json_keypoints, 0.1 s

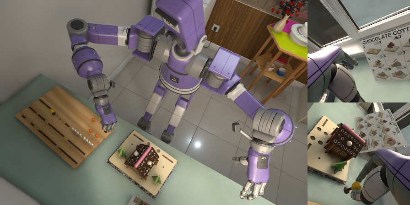R 465 -148 180, 24 -9 -97, 39 92 1, 8, tips 15 31 124, 15 63 125, 7 45 63, -10 43 56. L 463 399 396, 0 0 -100, -86 -50 0, 96, tips 15 12 123, 21 -106 124, 4 -106 125, -13 -107 122. Base. Camera 802 145 1057, -55 -16 -82, -47 87 14
{"right": {"points": [436.0, -136.6, 295.7, 459.3, -160.6, 179.6, 470.0, -134.9, 179.8], "thumb": [14.8, 31.1, 124.0], "index": [15.3, 63.2, 125.4], "middle": [6.6, 44.7, 62.8], "ring": [-9.9, 42.7, 55.9]}, "left": {"points": [463.0, 399.4, 515.6, 413.0, 370.0, 395.6, 513.3, 428.3, 395.6], "thumb": [15.1, 12.0, 123.1], "index": [21.1, -105.7, 124.2], "middle": [4.0, -106.2, 125.3], "ring": [-12.5, -106.9, 121.5]}, "base": [0.0, 0.0, 0.000]}

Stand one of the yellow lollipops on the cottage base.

{"right": {"points": [430.3, -84.6, 312.5, 456.0, -104.1, 196.5, 463.7, -85.6, 196.9], "thumb": [15.7, 42.8, 121.0], "index": [17.1, 51.3, 122.0], "ring": [-9.9, 42.7, 55.8]}, "left": {"points": [462.9, 399.5, 515.8, 413.0, 370.1, 395.8, 513.3, 428.3, 395.9]}}
